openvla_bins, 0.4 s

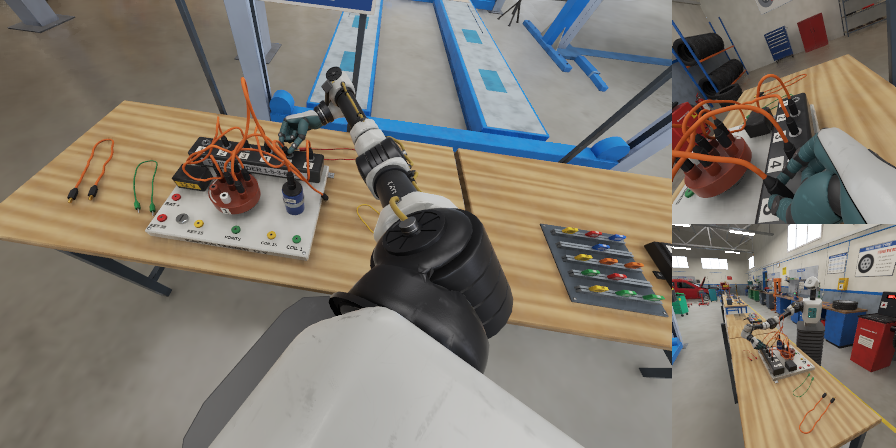R -150 -230 683, -37 93 2, -92 -37 16, 3, tips 15 34 124, 16 60 125, 7 45 62, -10 43 56, -22 42 51. Base. Head -52 55. Camera 580, 6 -53 -85

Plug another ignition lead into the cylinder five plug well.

126 129 127 128 128 128 0 128 128 128 128 128 128 128 128 128 128 128 128 128 128 128 128 128 128 128 128
